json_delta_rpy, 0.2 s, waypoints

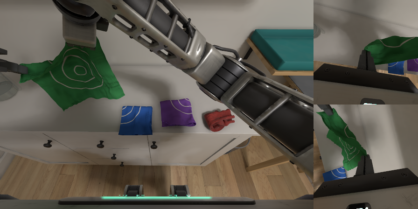R 436 175 1133, 62 44 -65, 74 -6 67, 2. L 393 371 1057, 60 -3 -80, -4 -100 0, 2. Base. Head 0 54. Camera 113 0 1285, 58 0 -81, 0 -100 0

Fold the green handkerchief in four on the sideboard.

{"right": {"position": {"x": -1.7, "y": 0.8, "z": 18.8}, "rotation": {"roll": -4.5, "pitch": 3.0, "yaw": -1.1}, "grip": 0.00}, "left": {"position": {"x": -3.5, "y": -15.2, "z": -25.5}, "rotation": {"roll": -0.3, "pitch": -3.5, "yaw": -5.5}, "grip": 0.00}}
